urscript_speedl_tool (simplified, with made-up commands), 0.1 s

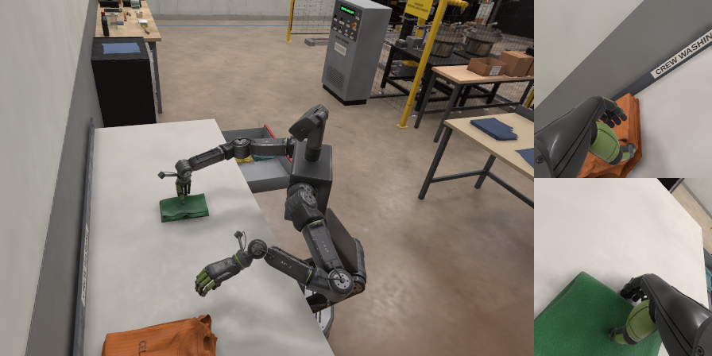R -334 1157 1402, 9 97 -25, -32 26 91, 65, tips 15 7 125, 21 86 125, 4 87 125, -13 87 122, -28 89 109. L -125 1041 796, -38 91 -18, 81 42 40, 43, tips 15 -18 124, 21 -76 125, 4 -76 125, -12 -76 121, -28 -79 109. Base. Camera 2001, 5 58 81, 100 -8 0

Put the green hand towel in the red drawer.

right: speedl(in_tool([0.000, 0.000, 0.000, 0.00, 0.00, 0.00]), a=5)
right: rq_move(81)
right: set_thumb([0.000, 0.000, 0.000])
right: set_index([0.000, 0.000, 0.000])
right: set_middle([0.000, 0.000, 0.000])
right: set_ring([0.000, 0.000, 0.000])
right: set_little([0.000, 0.000, 0.000])
left: speedl(in_tool([0.000, 0.000, 0.000, 0.00, 0.00, 0.00]), a=5)
left: rq_move(139)
left: set_thumb([0.000, 0.000, 0.000])
left: set_index([0.000, 0.000, 0.000])
left: set_middle([0.000, 0.000, 0.000])
left: set_ring([0.000, 0.000, 0.000])
left: set_little([0.000, 0.000, 0.000])
set_base([0.000, 0.000, 0.00])
